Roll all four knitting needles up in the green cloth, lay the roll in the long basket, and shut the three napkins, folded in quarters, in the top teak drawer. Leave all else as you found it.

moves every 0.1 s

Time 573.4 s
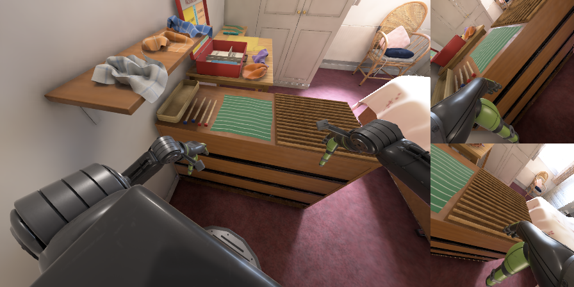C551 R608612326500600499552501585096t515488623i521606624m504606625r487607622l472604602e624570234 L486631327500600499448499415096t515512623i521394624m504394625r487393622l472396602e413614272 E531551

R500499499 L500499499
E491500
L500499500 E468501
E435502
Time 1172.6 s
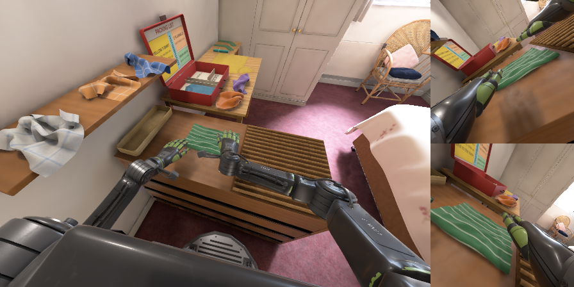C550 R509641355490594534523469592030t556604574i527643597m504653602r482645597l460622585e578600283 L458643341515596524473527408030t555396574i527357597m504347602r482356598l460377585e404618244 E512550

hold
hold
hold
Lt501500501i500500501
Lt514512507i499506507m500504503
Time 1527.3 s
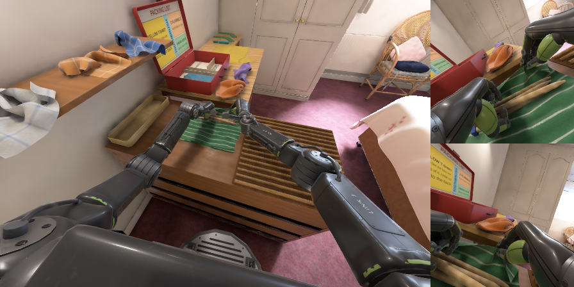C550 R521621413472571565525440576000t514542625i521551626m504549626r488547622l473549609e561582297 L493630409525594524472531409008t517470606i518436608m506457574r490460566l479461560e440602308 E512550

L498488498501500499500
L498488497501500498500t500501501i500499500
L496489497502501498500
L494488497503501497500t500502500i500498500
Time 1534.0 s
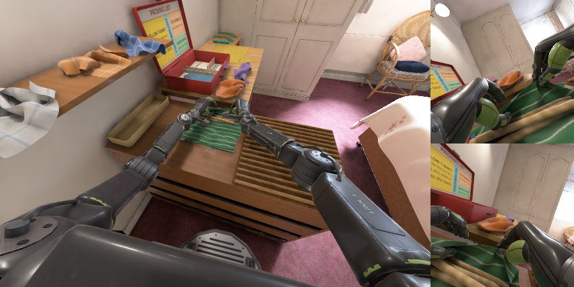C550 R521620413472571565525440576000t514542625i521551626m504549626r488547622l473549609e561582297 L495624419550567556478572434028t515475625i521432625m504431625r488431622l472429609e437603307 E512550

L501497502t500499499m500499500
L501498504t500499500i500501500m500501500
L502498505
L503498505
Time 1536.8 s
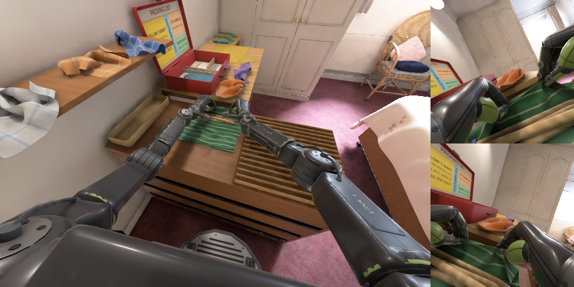C550 R521620413472571565525440576000t514542625i521551626m504549626r488547622l473549609e561582297 L495624424548570552476568431000t515457623i521446625m504446624r488449622l473447609e441598312 E512550

Ll500501500
Lr500501500
hold
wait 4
R501497498 L501496498
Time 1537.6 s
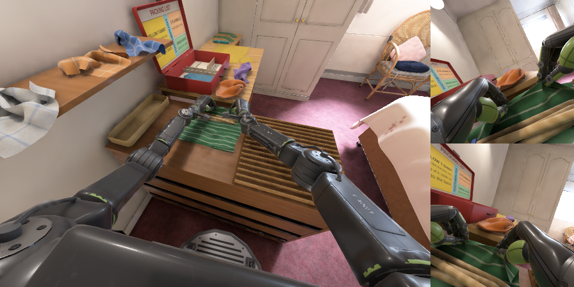C550 R521620413472571565525440576000t514542625i521551626m504549626r488547622l473549609e561582297 L495624424548570552476568431000t515457623i522446625m504446624r488450622l473448609e441598312 E512550

R500496497500501499500 L500494497499500500500
R500496497 L499492497
R499496497500501499500 L499491497498500501500
R500495497499501499500 L500491497
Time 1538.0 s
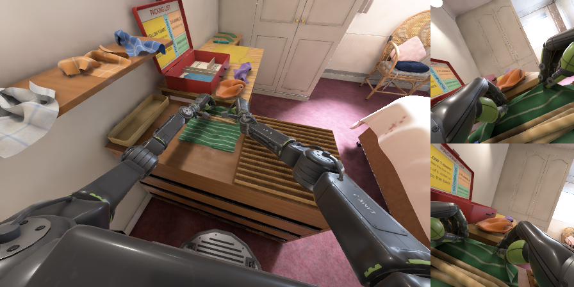C550 R521619413474571565526440576000t514542625i521551626m504549626r488547622l473549609e562582297 L495622423548572551476566429000t515457623i522446625m504446624r488450622l473448609e437596313 E512550

R500495496499501499500 L500491496498500500500e487490504
R500495496500501498500 L500492495498500500500e488492503
R500496496500501498500 L499491495498500501500
R500495495500501499500 L500493494
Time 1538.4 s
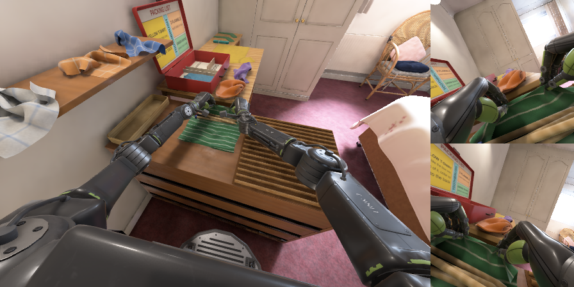C550 R521618412477572565525440576000t514542625i521551626m504549626r488547622l473549609e564581297 L494620422547573549475564427000t515457623i522446625m504446624r488450622l473448609e432594314 E512550

R500495495500501499500 L499492494498500500500
R499495494499502499500 L499493493498500500500
R499495494499502498500 L498493492498500501500
R499495494 L497493492
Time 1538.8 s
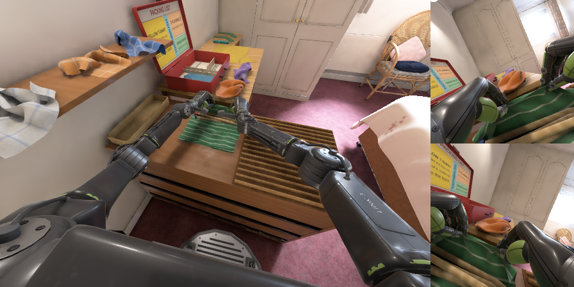C550 R520616409480574565526440576000t514542625i521551626m504549626r488547622l473549609e566580297 L493617419546575547475562425000t515457623i522446625m504446624r488450622l473448609e430595312 E512550

R500495494500501499500 L497494493498500501500
R500496494500501499500 L498494494
R500497495 L499495495
L499497496
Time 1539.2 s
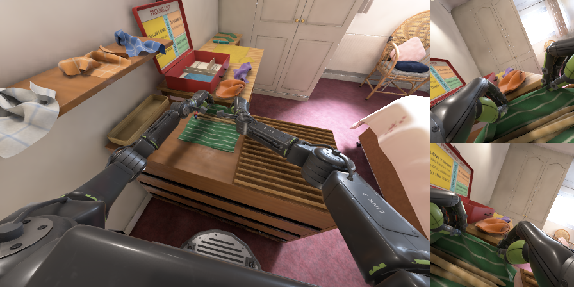C550 R520615408482574565526440576000t514542625i521551626m504549626r488547622l473549609e568580297 L492616417546576545475560424000t515457623i522446625m504446624r488450622l473448609e428597311 E512550

hold
hold
hold
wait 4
R500499496500500499500 L500499496
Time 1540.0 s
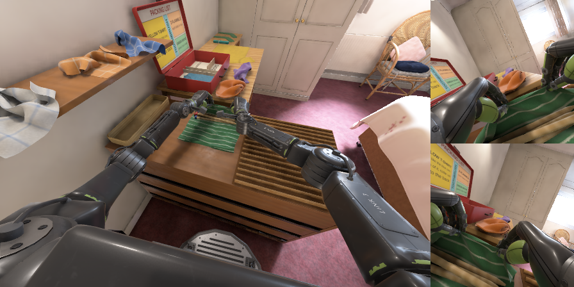C550 R520615408482574565526440576000t514542625i521551626m504549626r488547622l473549609e568580297 L492616417546576545475560424000t515457623i522446625m504446624r488450622l473448609e428597311 E512550

R499499493500501499500 L499499493
R498499491499501499500 L498499491
R498499490499501499500 L497500490500500501500
R498500489500501498500 L497500489
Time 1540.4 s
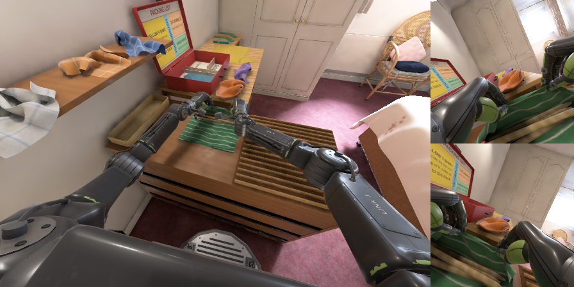C550 R519616404484575564526440576000t514542625i521551626m504549626r488547622l473549609e569580297 L491616414545577545474560424000t515457623i522446625m504446624r488450622l473448609e426599308 E512550

R498501489500501498500e503500499 L497500488
R498501490500501499500e503499500 L497500489500499501500
R498500490500501499500 L497501490
R499502490499501499500 L497501490
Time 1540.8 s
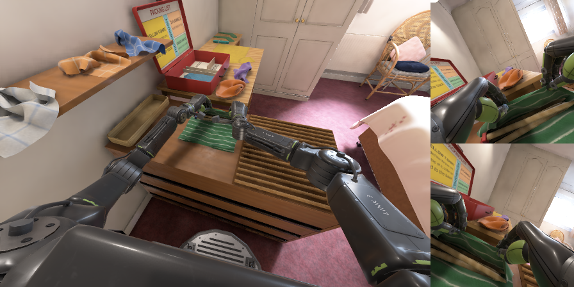C550 R518616400486575565525440576000t514542625i521551626m504549626r488547622l473549609e571580296 L490617410544577546474560424000t515457623i522446625m504446623r488450622l473448609e424603305 E512550

R499502491500501499500 L497502491501500500500
R499504491500501499500 L497504491
R499505491500501499500 L497505491
R499505492501501499500 L497505492501500500500
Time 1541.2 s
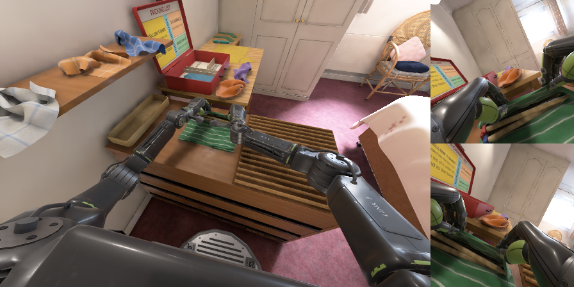C550 R517619396489576565526439575000t514542625i521551626m504549626r488547622l473549609e571582295 L488619406544577546474560425000t515457623i522446625m504446623r488450622l473448609e422606301 E512550

R499505492501501499500 L497505492
R499506492 L497505493
R499505493500500499500 L497505494
R499505494 L498505494
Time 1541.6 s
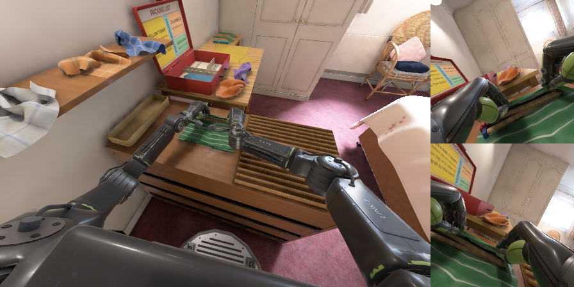C550 R516621394490575565525439575000t514542625i521551626m504549626r488547622l473549609e571584294 L487622403545576547475561425000t515457623i522446625m504446623r488450622l473448609e421608299 E512550

R499505494500501499500 L498505494
R499505494 L498504495501500500500
R499505494 L498505495
R500505495500500499500 L498505495
